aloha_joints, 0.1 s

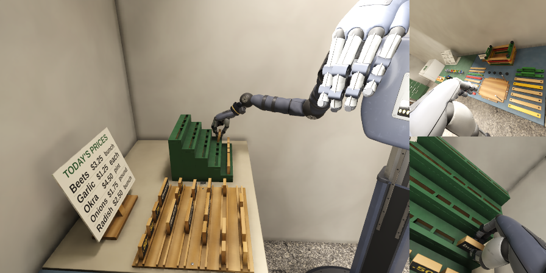R joints -46 23 80 80 72 -50 -31, 29 -769 105, 12 -12 -99, 61 -77 17, 7, tips 14 36 124, 24 57 126, 6 58 125, -10 43 56, -22 42 51. L joints 118 7 -81 87 81 -97 79, 504 -69 536, 0 0 -100, -100 0 0, 96, tips 15 12 123, 21 -106 124, 4 -106 125, -13 -107 122, -28 -104 102. Torso joints 802. Base. Camera 900 53 633, -62 -67 -41, -72 69 -3
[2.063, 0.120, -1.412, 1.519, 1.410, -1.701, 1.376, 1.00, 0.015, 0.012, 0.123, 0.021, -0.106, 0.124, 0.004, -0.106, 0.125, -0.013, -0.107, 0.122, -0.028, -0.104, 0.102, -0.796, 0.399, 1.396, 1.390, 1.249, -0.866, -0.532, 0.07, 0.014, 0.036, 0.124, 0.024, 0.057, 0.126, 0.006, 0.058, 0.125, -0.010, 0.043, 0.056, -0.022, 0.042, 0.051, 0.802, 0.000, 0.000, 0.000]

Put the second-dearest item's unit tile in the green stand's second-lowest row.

[2.064, 0.121, -1.411, 1.520, 1.411, -1.702, 1.377, 1.00, 0.015, 0.012, 0.123, 0.021, -0.106, 0.124, 0.004, -0.106, 0.125, -0.013, -0.107, 0.122, -0.028, -0.104, 0.102, -0.802, 0.430, 1.388, 1.353, 1.254, -0.894, -0.526, 0.00, 0.017, 0.051, 0.119, 0.022, 0.048, 0.123, 0.006, 0.052, 0.123, -0.010, 0.043, 0.055, -0.021, 0.041, 0.051, 0.802, 0.000, 0.000, 0.000]
